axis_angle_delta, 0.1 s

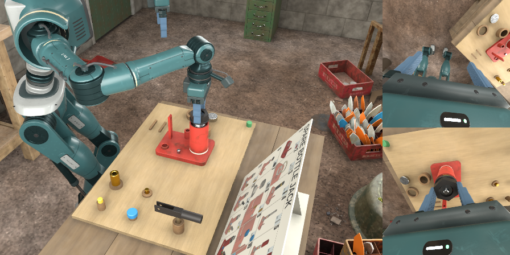R 479 -431 166, 0 0 -100, -40 -92 0, 49. L 413 -54 287, 0 0 -100, 0 -100 0, 110. Base. Camera 296 -1338 828, 14 78 -61, 99 -17 0

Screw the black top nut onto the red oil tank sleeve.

right position: 0.0 0.1 -1.0; rotation: 0.51 -0.74 -0.44 0.1; gripper: 3.4
left position: 0.0 0.0 0.0
base: 0.0 0.0 0.0
